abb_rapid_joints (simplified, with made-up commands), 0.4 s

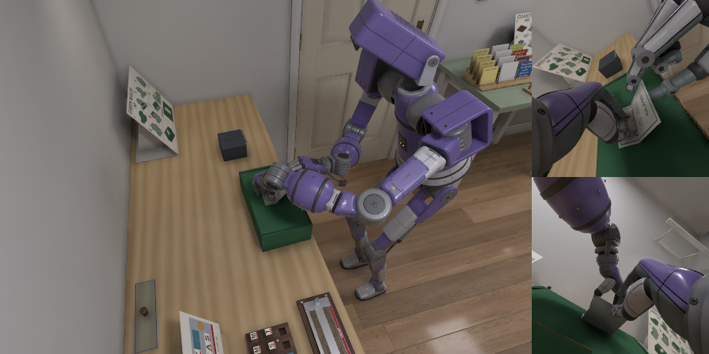R joints 27 15 -50 116 -77 -52 77, 484 -5 959, 88 1 -47, 47 1 88, 12, tips 15 28 124, 15 67 125, 7 43 74, -10 40 66. L joints 87 22 -66 74 84 -64 -38, 558 -5 903, 0 0 -100, -19 98 0, 22, tips 14 -28 124, 21 -65 125, 4 -65 125, -12 -66 122. Torso joints 448. Base. Camera 761 786 1820, -17 -68 -71, -96 27 -2
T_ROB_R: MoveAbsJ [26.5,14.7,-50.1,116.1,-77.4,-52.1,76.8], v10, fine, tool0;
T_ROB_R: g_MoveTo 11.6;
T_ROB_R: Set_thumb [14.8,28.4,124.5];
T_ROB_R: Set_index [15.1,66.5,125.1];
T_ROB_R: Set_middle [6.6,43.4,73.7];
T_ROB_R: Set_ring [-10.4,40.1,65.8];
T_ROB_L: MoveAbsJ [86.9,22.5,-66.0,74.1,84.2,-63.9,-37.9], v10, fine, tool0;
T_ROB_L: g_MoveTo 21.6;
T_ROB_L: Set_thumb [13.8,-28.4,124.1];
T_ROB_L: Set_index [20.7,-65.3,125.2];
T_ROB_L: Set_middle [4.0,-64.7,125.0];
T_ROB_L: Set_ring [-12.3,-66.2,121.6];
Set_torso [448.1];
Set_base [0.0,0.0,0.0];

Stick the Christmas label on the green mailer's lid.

T_ROB_R: MoveAbsJ [26.3,14.6,-50.0,117.3,-76.5,-52.3,75.2], v20, fine, tool0;
T_ROB_R: g_MoveTo 8.4;
T_ROB_R: Set_thumb [14.9,30.4,123.7];
T_ROB_R: Set_index [14.9,66.3,125.0];
T_ROB_R: Set_middle [6.6,43.0,73.4];
T_ROB_R: Set_ring [-10.4,40.1,65.6];
T_ROB_L: MoveAbsJ [86.6,22.4,-66.2,73.4,84.2,-63.7,-38.6], v20, fine, tool0;
T_ROB_L: g_MoveTo 24.8;
T_ROB_L: Set_thumb [10.6,-26.1,124.3];
T_ROB_L: Set_index [20.5,-65.8,125.4];
T_ROB_L: Set_middle [4.0,-66.7,125.9];
T_ROB_L: Set_ring [-12.3,-66.4,121.6];
Set_base [0.0,0.2,0.0];
